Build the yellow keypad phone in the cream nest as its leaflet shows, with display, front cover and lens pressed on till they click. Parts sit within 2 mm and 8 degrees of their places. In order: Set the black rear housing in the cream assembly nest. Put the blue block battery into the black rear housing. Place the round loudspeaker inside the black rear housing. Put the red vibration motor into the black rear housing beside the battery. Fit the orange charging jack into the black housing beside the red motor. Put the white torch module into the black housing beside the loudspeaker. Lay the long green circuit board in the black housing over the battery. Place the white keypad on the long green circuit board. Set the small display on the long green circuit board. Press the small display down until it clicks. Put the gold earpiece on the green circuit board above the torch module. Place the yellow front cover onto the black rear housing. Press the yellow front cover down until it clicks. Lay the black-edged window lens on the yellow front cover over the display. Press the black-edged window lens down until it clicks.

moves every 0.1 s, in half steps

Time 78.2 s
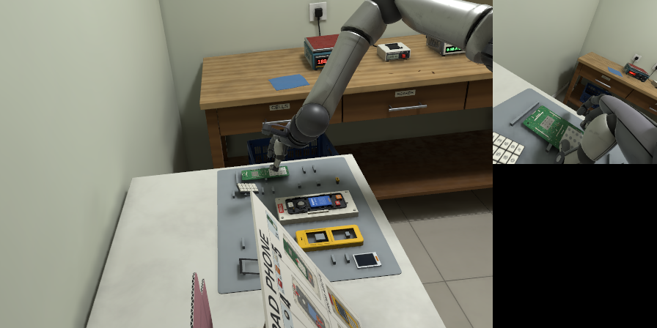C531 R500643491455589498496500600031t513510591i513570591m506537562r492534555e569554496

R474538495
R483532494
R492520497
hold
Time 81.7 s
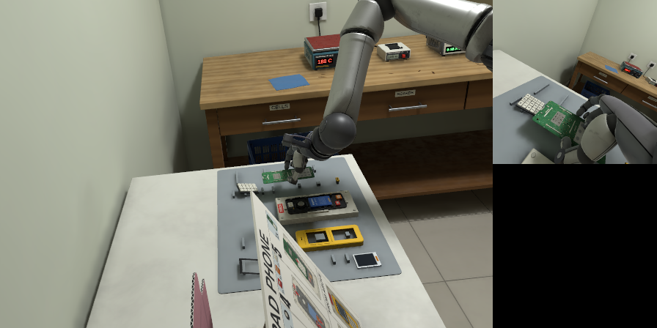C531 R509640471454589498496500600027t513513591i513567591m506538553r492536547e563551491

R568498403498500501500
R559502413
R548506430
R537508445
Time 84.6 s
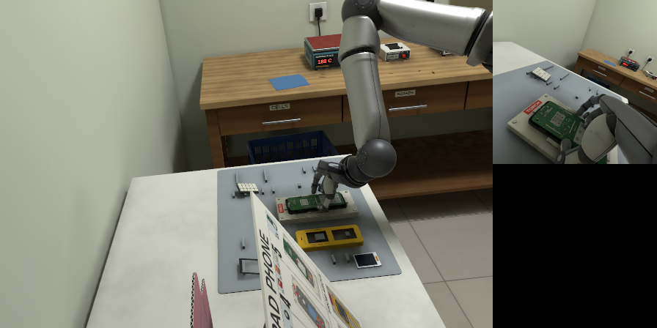C531 R522645451452588497495501600030t512511591i513568591m506538553r492536547e552554478

Rm500498506
Rt500499500m500498506r500500505
R502496499m500500505r500499505
R502488499m500501504e506498510
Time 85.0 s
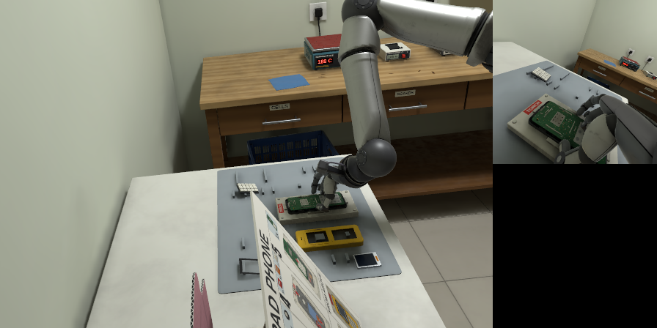C531 R522645451452588497495501600031t513509591i513569591m506536559r492535552e552553478

R508476499r500499503
R519462499
R523460500
hold
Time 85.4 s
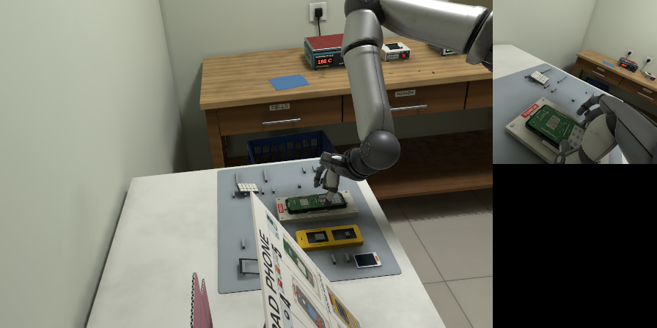C531 R524640451452588497495501600032t513509591i513569591m506537562r492534555e555551481

R508486499
hold
hold
hold
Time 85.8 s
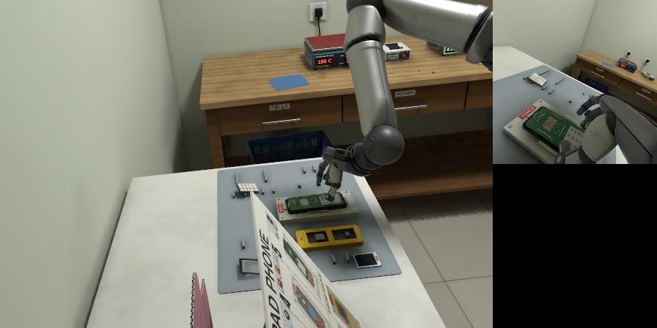C531 R525639451452588497495501600032t513509591i513569591m506537562r492534555e555551481

R494496502t500503500i500496500
R487496510t500505500i500495500
R473496519503496501500i500495500
R460498529503494501500t501504500i500497500
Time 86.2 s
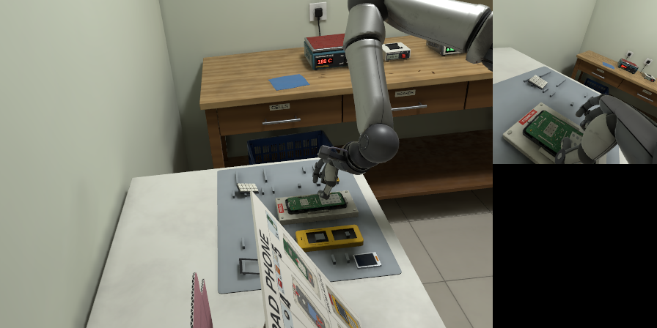C531 R523638453452588497495501600026t513513591i513565592m506537562r492534555e556550482

R440498540503490503500t500502499i500498499
R423498551505486502500t500501500i500499500
R407498564506484504500i500498500
R397498572508482503500t501502499i501496499m500500498r500500498
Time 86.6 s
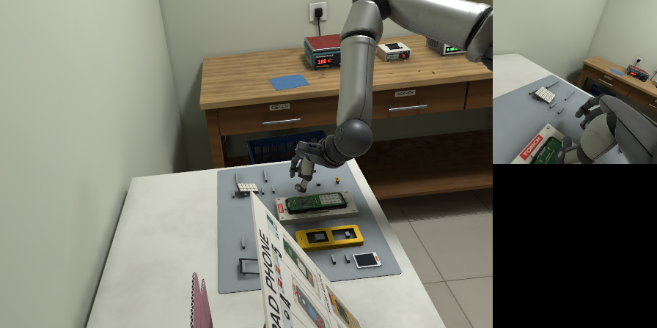C531 R510638462451587495487498599022t513515591i514563591m506537562r492534555e559549486

R399500571508482503500t501500500i500499500m499500500r500499500
R405502565506482504500i500501500
R421506550506486504500r500500501
R435510538503488503500
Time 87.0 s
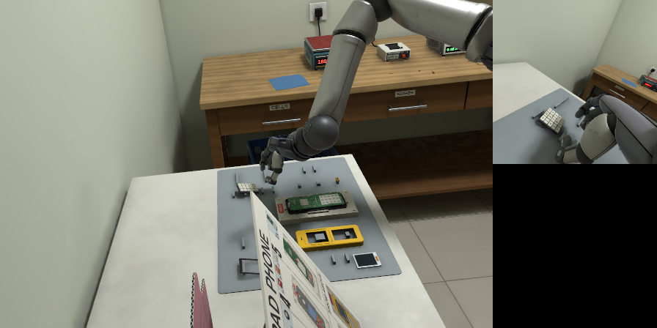C531 R495639473450586494478494597022t514515591i514562591m505537562r492533555e561550488

R453512522503492503500
R468514512
R482510505
R494506500e498510501
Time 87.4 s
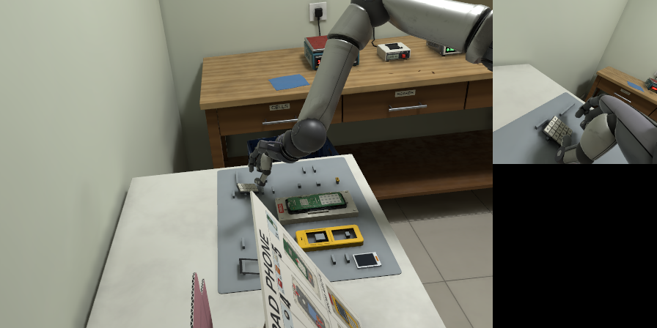C531 R490642475450586493475493597022t514515591i514563591m505537562r492534555e559552486

hold
hold
hold
R490514495
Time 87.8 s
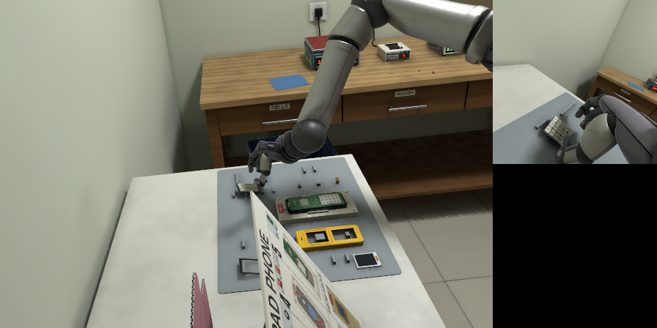C531 R489642475449586493475493597022t514515591i514563591m505537562r492534555e559553487

R480530493
R477538492
R483532494
R492520497
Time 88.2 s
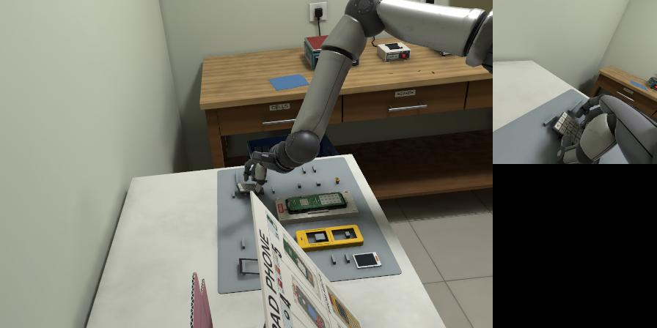C531 R486647474450586493475493597022t514515591i514563591m505537562r492534555e555556483

R497508499
hold
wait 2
Rt500505500i500495501
hold
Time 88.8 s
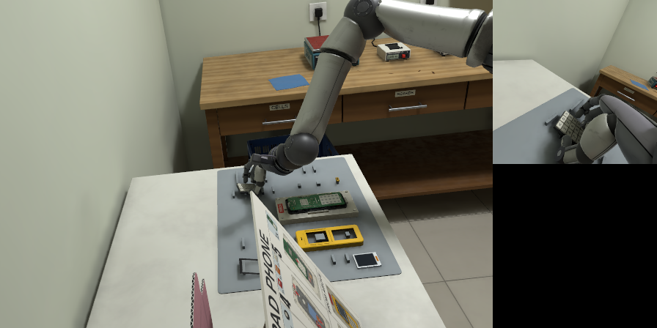C531 R486648475449586493475493597021t514516591i514562591m505537562r492534555e554557482

Rt500505500
Rt500500499i500499499
Rt500501499i501496498r500500499
Rt500504498i501494497m501500497r500500497
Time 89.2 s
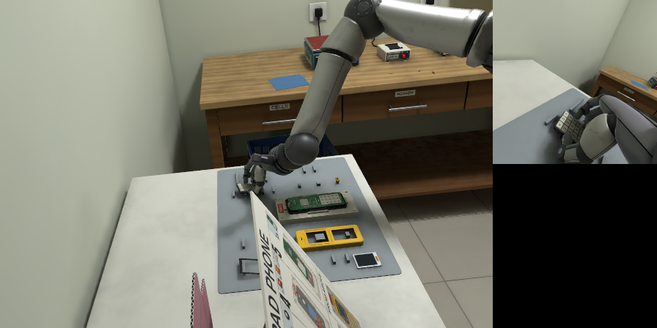C531 R486648475449586493475493597018t514518591i514559592m505537562r492534555e554557482

R501494497
R504488499t501505499
R504482499m500500497r500500498
R504476499r500500498
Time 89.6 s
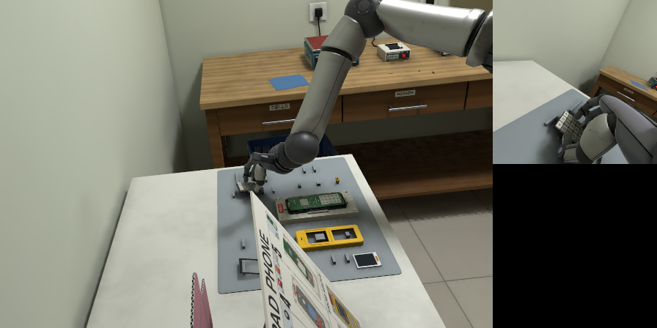C531 R486647474449586493475493597018t514518591i514559591m506537559r492534552e555556483

R504476499t500505498m500500497r500500498
hold
Ri501495499m500500498r500500498
hold
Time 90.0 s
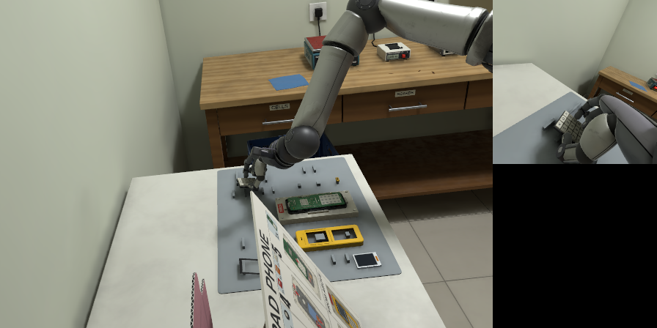C531 R486644475449586493475493597017t514518591i514559591m506537556r492534550e556554484

Rm500500498r500501498
hold
R503496497
R505488496i501494498m500501499r500501499
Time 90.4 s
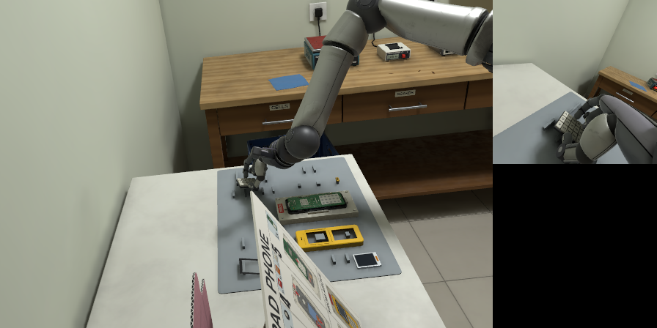C531 R486644474449586493475493597017t514519591i514559592m506537554r492535548e556554484

R512478493
R525474488501502497500
R541472480500504496500
R563478469499506492500
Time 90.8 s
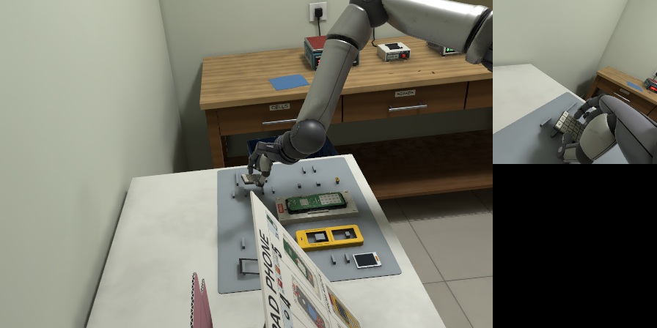C531 R491640472451587494476493597018t514519591i515559592m506538553r492536547e558552485

R580484458499510487500
R596490450498514484500
R609492443499516481500
R614494441499516481500e496492491
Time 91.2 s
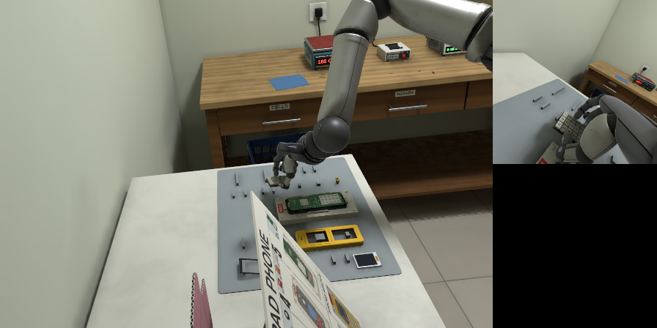C531 R506639464458591496483496598017t514519591i515558592m506538553r492536547e559549485

R616494440499518481500
R608496445500516483500
R595500451501514485500
R577504460501512487500
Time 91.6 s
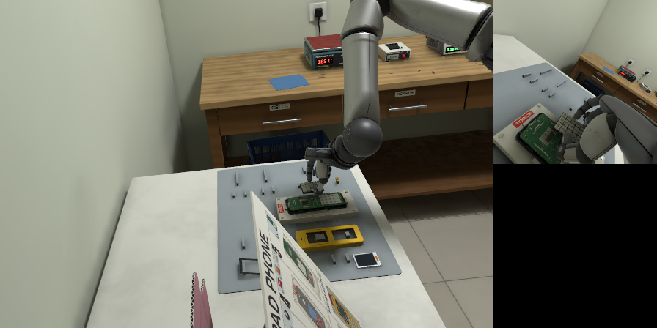C531 R523639455466594499491498600017t514519591i515558592m506538553r492536547e557547483

R561508468500510489500
R543512477
R527514485500504496500
hold
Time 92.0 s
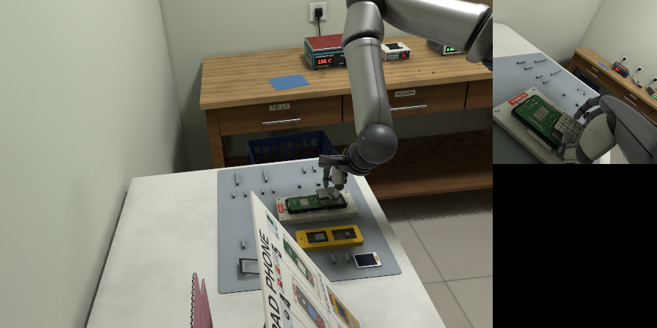C531 R530641452470595501495498600017t514519591i515558592m506538553r492536547e555548479

R507506495
hold
hold
hold
R502504499499500503500
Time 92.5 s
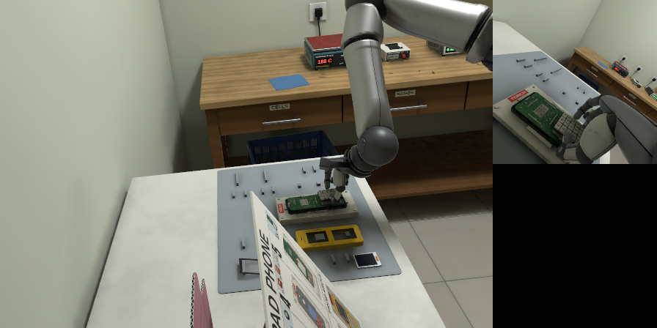C531 R530641452470595501495498600017t514519591i515558592m506538553r492536547e554549479

R504508499498500507500
R504510499
R504510499
R503506501
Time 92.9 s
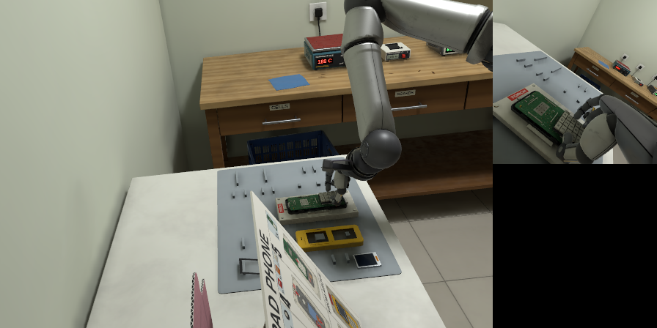C531 R530643452467595500495498600017t514519591i515558592m506538553r492536547e554550478

R501504502
R499502503
R496500501
hold
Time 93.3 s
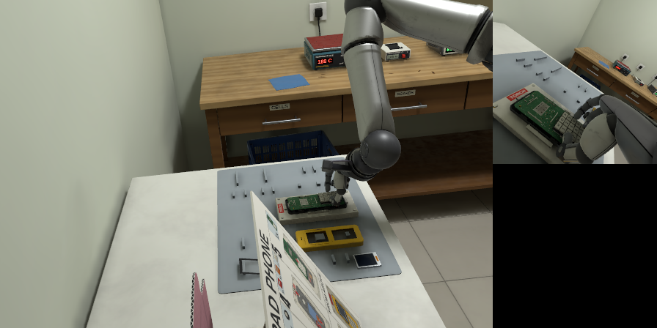C531 R530643452467594500495498600017t514519590i515558592m506538553r492536547e554550479

R496500500
hold
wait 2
R501500497t500504499i500495499
R503498497t500501500i500498500
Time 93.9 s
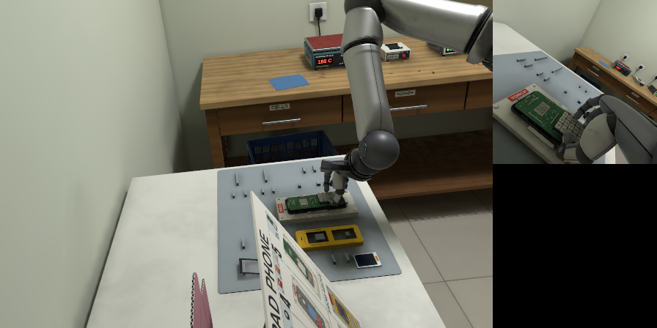C531 R530644452467594500495498600017t514519591i515558592m506538553r492536547e554550478

R503494497t500499500i500501500
R506484498t500497500i500502500
R512468498i500503500
R519456499t500499500i500503500m500499503r500499503
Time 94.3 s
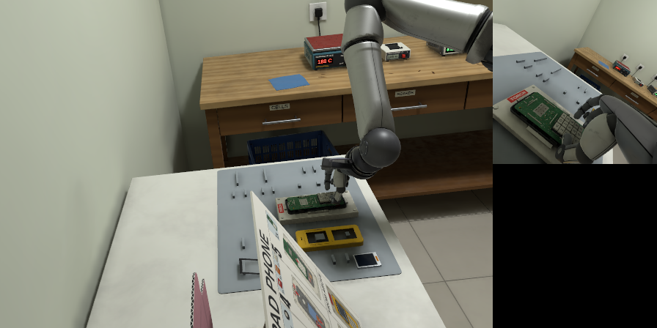C531 R530642452467594500495498600020t514517591i514560592m506538553r492536547e554549479

R519464499m500499506r500499504
R513478499t499501500m500498506r500498505
Rm500500505r500499505
Ri499500500m500500504
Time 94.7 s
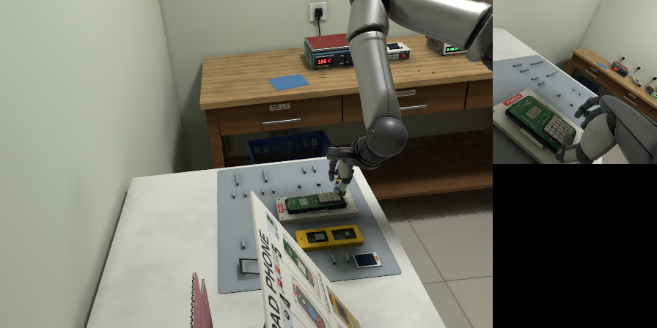C531 R532637452467594500495498600020t514517591i514562592m506536559r492534553e557547481

hold
Rr500500501
R502498493t500496500i500503500r500500501
R503498486
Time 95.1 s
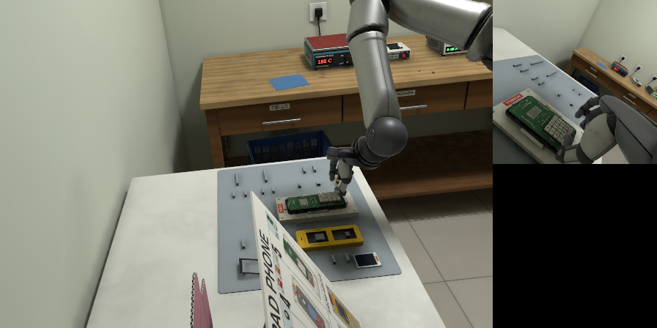C531 R533637452467594500495498600022t513516591i514563592m505537562r492534555e557547481

R508500476
R512500463i500501499
R517500449499500498500
R521500432
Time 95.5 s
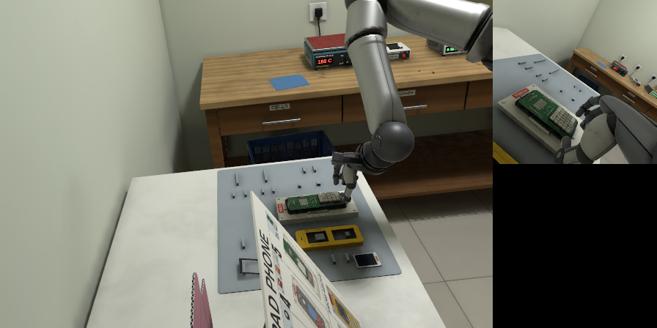C531 R534637446468595500495498600025t514513591i514565591m505537562r492534555e554547476

R527500415e463514431
R531502398499500496500
R535502386
R537504380499498496500
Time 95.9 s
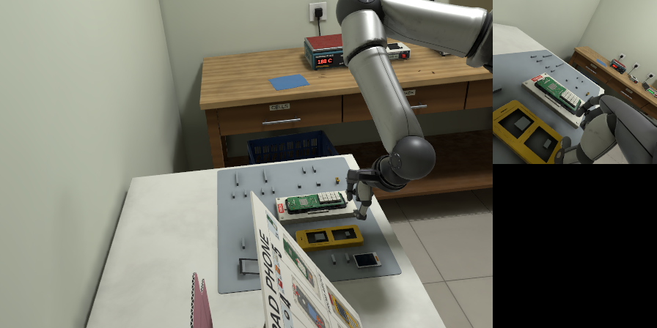C531 R538638430469595500495499600025t514513591i514565591m505537562r492534555e547549463

R537506385499498496500
R532510395
R524514411499500496500
R514520432
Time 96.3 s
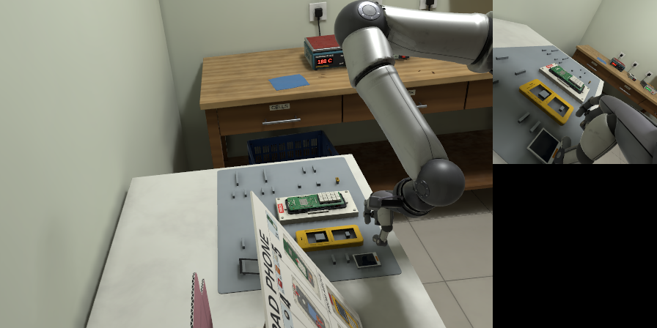C531 R543639415470595499495499600025t514513591i514565591m505537562r492534555e543553446

R505524453
R498524473
R496520484
hold
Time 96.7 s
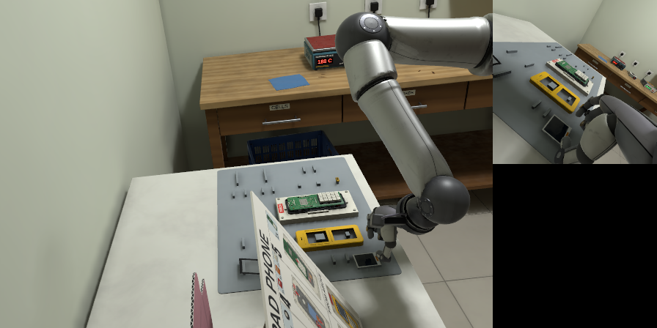C531 R543643408471596499495500600025t514513591i514565591m505537562r492534555e542557440

hold
R500500500
hold
hold
R491516499
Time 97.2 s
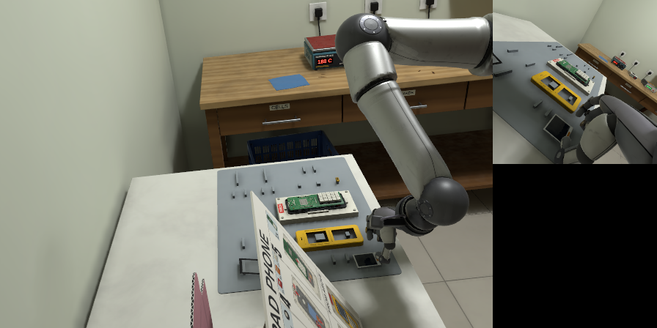C531 R542644408471596499495500600025t514513591i514565591m505537562r492534555e542557440

R482534498
R480540499
R487534499
R493520498
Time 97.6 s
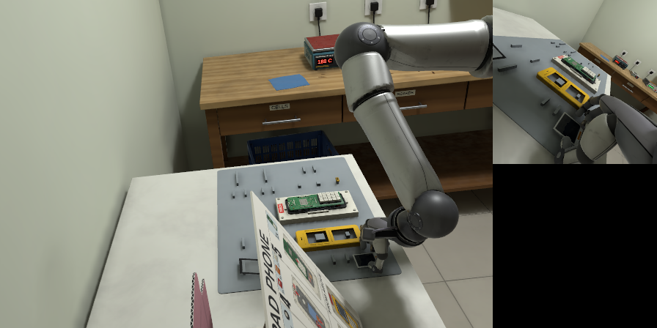C531 R539650408471596499495500600025t514513591i514565591m505537562r492534555e542560439

hold
hold
R502500499
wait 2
Rt500505500i500495501
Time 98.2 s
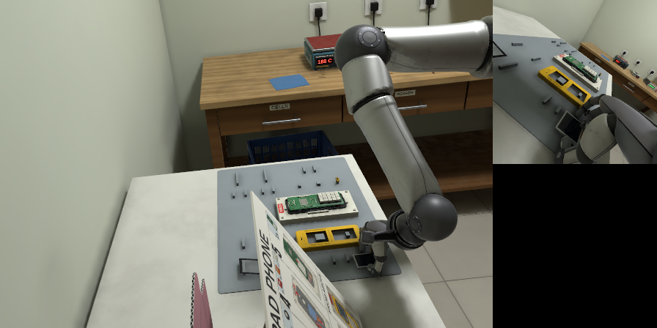C531 R539650408471596499495500600025t514513591i514565591m505537562r492534555e542561438

hold
Ri500495500
Ri501495500
Rt500499499i501498499
Rt500502499i501495498m500500498r500500498
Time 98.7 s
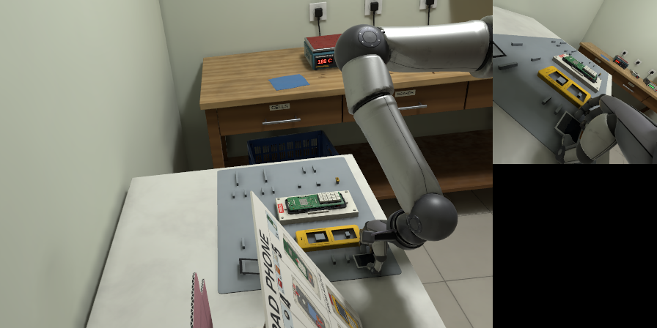C531 R539650408471596499495500600020t514516591i514560592m505537562r492534555e542561438

R500496500t500504499m500500497
R502490499t500506499i500495499r500500497
R502482499m500500497
R502476499i501494498m500500497r500500498
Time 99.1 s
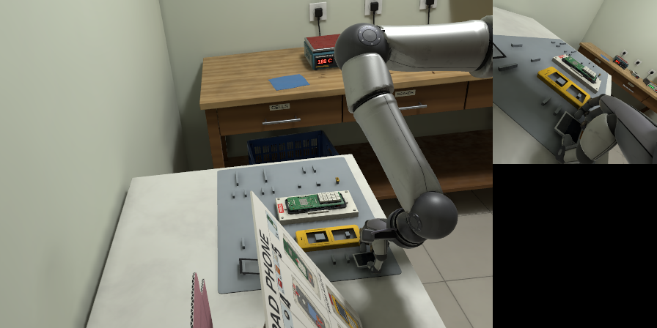C531 R539650408471596499495500600020t514516591i514560592m506537559r492534553e542560439

R502478499r500500498
R502484499
Rm500500497r500500498
hold
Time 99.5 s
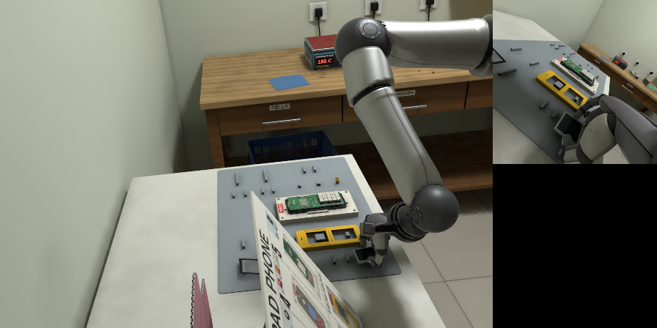C531 R539647408471596499495500600019t514517591i514560592m506537557r492534551e542558439

Rr500500498
hold
R500498500t501505498m500501499r500501498
R498488501
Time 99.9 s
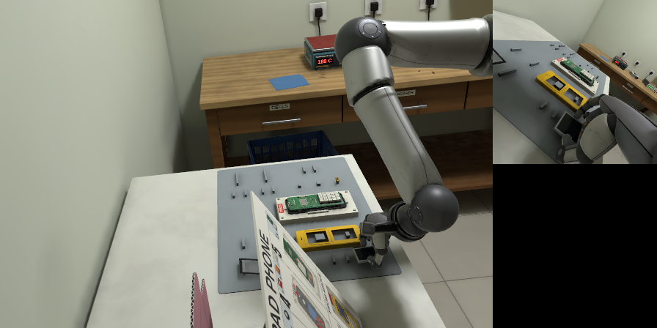C531 R539646408471596499495500600020t514517591i514560592m506537554r492534548e542558439

R498478505
R492468518
R483466534m500500499r500501499
R470470556e506474571
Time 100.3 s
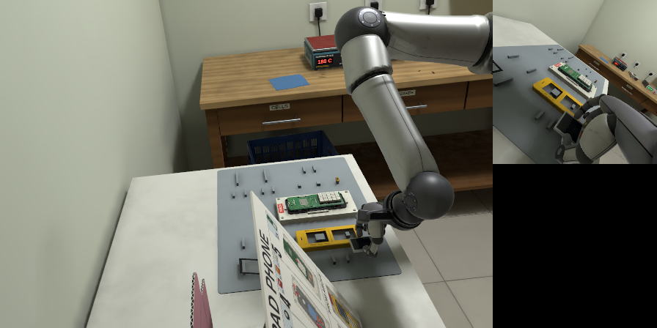C531 R538642411471596499495500600020t514517591i514560592m506538553r492535547e542555443

R459478576
R449486595501502502500
R442490606
R438494612
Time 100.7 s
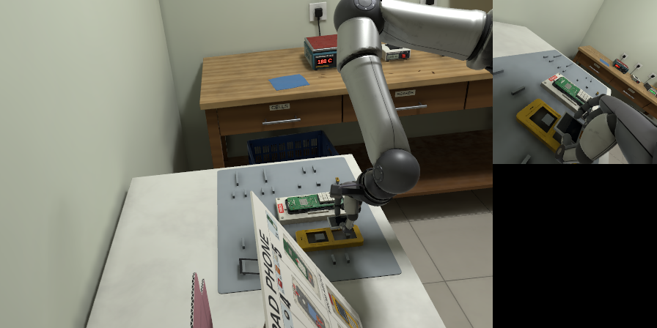C531 R529639427470596499495500600020t515517591i514560592m506538552r492536547e545551457

R439496614499500503500
R444498605
R452500592
R462502573
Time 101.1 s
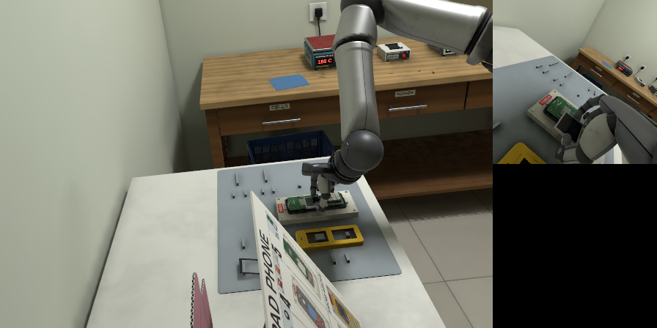C531 R520639444470595498495501600020t515517591i514560592m506538552r492536547e551549473

R469506557501502502500
R478510538
R488512524
R494510513
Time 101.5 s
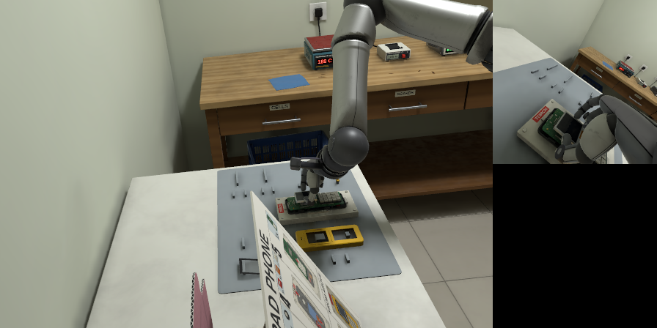C531 R517641451469595498496501600020t515517591i514560592m506538552r492536547e553550477

hold
hold
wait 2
R501504497502496499500
R503508497502494499500
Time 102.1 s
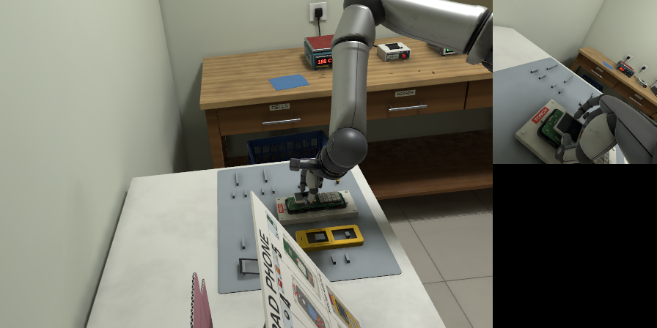C531 R516642452469595498496500600020t515517591i514560592m506538552r492536547e553550478

R503508497
R501506497
R501504497
R502506499
